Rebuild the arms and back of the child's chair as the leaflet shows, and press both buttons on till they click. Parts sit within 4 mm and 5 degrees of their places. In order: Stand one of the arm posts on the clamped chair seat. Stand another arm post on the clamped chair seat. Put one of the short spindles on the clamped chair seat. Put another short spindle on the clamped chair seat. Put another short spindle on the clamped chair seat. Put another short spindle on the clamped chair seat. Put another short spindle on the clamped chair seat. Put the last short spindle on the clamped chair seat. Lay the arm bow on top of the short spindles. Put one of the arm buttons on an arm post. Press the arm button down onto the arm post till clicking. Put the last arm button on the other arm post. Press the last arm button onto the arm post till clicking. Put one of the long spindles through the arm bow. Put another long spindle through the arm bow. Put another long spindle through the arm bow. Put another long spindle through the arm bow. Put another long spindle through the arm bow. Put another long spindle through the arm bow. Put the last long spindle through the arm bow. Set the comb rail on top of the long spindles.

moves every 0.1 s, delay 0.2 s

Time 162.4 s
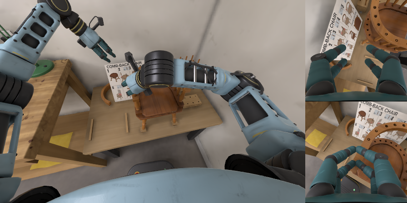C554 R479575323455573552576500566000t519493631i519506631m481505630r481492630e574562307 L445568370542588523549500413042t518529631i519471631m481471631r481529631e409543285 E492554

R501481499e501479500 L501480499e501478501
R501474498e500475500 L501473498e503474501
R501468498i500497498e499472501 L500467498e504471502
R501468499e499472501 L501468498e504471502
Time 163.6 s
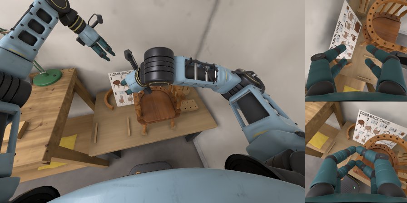C554 R479573323455573552576500566000t519493630i519507630m481505630r481492630e573560307 L445566370542588523549500413042t518529631i519471631m481471631r481529631e409540285 E492554

R500474499e500474500 L501473499e502473501
R500473499e500473500 L501473498e502473501
R500473499e500474500 L501473498e502474501
R501472499e500473500 L500473498e502473501
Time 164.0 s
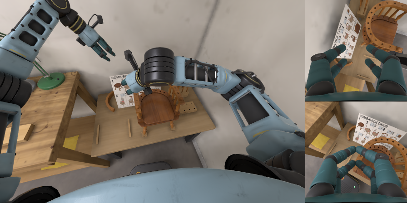C554 R479573323455573552576500566000t519493630i519507630m481505630r481492630e573561307 L445567371542588523549500413042t518529631i519471631m481471631r481529631e409542285 E492554

R501473499e500474500 L500473498e502474502
R501473499e500474500 L500472498e503473501
R501476498e500477500 L501475498e503476501
R501480498e501480499 L501480498e502479501
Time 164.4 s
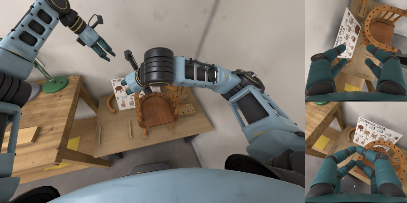C554 R479573323455573552576500566000t519493630i519507630m481505630r481492630e573560307 L445567370542588523549500413042t518529631i519471631m481471631r481529631e409541285 E492554

R501487499e502484499 L501487499e501484501
hold
hold
hold
